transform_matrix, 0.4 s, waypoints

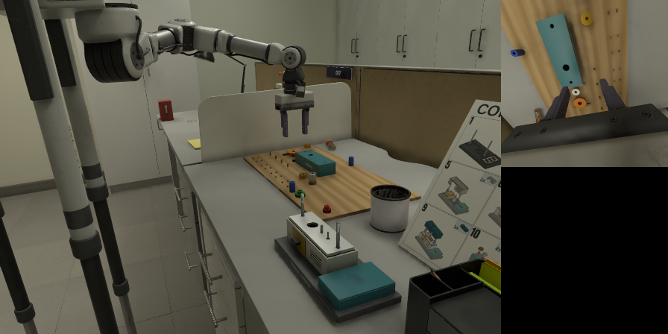R 726 91 122, -1 -1 -100, -100 0 1, 56. Base. Camera 263 -887 382, 28 90 -32, 94 -32 -7
matrix: -0.001 -1.000 -0.006 0.726 -1.000 0.001 -0.009 0.091 0.009 0.006 -1.000 0.122; gripper: 0.056
base: 0.000 0.000 0.000

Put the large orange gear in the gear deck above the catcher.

matrix: 0.000 -1.000 -0.004 0.761 -1.000 0.000 -0.005 0.182 0.005 0.004 -1.000 0.059
